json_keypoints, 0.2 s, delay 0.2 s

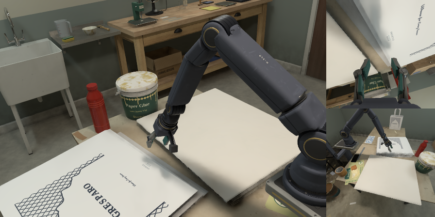R 621 141 124, 49 11 -86, 16 96 21, 55. Camera -127 512 755, 76 -42 -50, -53 -84 -10
{"arm": {"points": [562.0, 127.6, 228.0, 614.9, 104.7, 116.3, 627.0, 177.0, 132.4]}}

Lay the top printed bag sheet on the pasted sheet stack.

{"arm": {"points": [582.3, 171.3, 197.6, 654.0, 147.7, 97.0, 648.1, 222.3, 103.3]}}
